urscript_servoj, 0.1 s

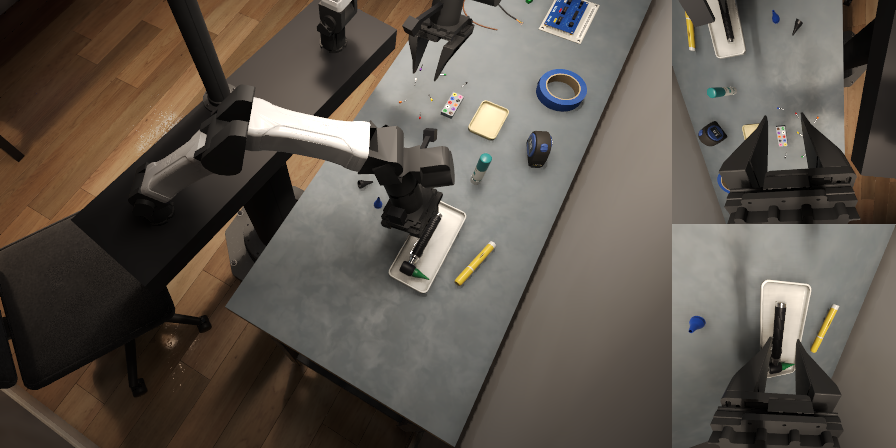R joints 35 49 58 54 97 115, 518 38 892, 34 8 -94, 93 14 35, 33. L joints -4 0 102 73 75 91, 361 235 1009, 12 -26 -96, -99 -10 -10, 45. Camera 659 -382 1743, -29 30 -91, 78 62 -4
servoj([0.6054, 0.8521, 1.0125, 0.9445, 1.7005, 2.0001]) # right
rq_move(142) # right
servoj([-0.0759, -0.0077, 1.7783, 1.2664, 1.3032, 1.5962]) # left
rq_move(103) # left

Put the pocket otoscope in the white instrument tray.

servoj([0.6090, 0.8062, 0.9829, 1.0212, 1.7024, 2.0062]) # right
rq_move(21) # right
